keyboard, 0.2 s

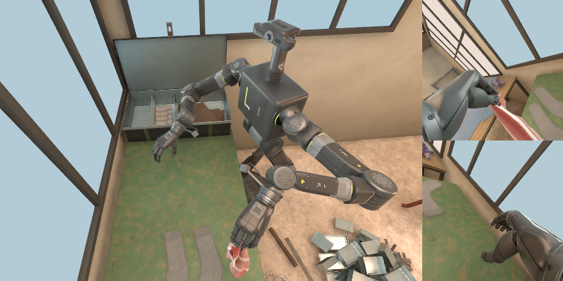R -222 900 640, -19 95 -26, -73 -31 -60, 68, tips 15 5 124, 21 88 125, 4 88 125, -13 89 122, -27 88 109. L 75 697 202, -29 88 -37, 54 47 69, 0, tips 16 -40 126, 22 -54 127, 4 -53 128, -12 -47 122, -27 -49 109. Base. Camera 1933, 0 77 64, 100 0 0

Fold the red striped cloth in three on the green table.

R> a2 f2 s3 L> a3 f2 s3 B -10 -4 -1.0
